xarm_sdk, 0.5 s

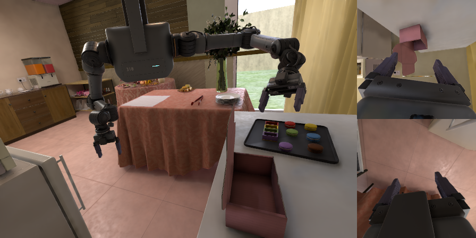R 197 -253 728, 0 0 -100, 0 -100 0, 94. L 526 444 989, 57 -60 -57, 80 56 21, 94. Base. Camera 994 71 1184, -93 8 -37, 13 99 -11
right.set_servo_cartesian([196.7, -253.2, 728.3, 180.0, 0.0, 0.0])
right.set_gripper_position(850)
left.set_servo_cartesian([525.9, 443.9, 989.1, 160.0, 52.8, 108.8])
left.set_gripper_position(850)
base.move(0.0, 0.0, 0.0)

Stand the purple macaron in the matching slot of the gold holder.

right.set_servo_cartesian([196.7, -253.4, 728.3, 180.0, 0.0, 0.0])
left.set_servo_cartesian([519.6, 466.3, 949.4, 168.4, 46.2, 118.8])
left.set_gripper_position(488)
base.move(-0.1, 0.1, 0.0)
